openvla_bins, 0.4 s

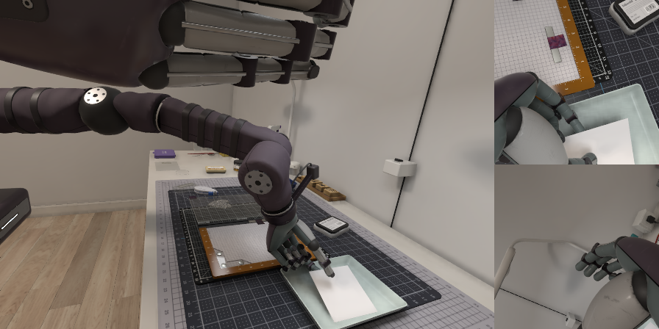R -12 -122 167, 46 -34 82, 88 29 -37, 114, tips 15 -24 137, 21 109 141, 4 109 141, -13 110 136, -28 111 118. L 150 212 480, 63 77 -12, 28 -37 -89, 12, tips 15 -22 139, 15 -61 140, 7 -36 71, -9 -34 63, -22 -33 57. Camera 366, 8 -96 -27

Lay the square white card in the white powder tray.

128 128 128 128 128 128 255 128 128 128 128 128 128 128 128 128 128 128 128 128 128 128 124 116 133 155 130 136 25 128 128 128 128 128 128 128 128 134 128 130 133 128 128 130
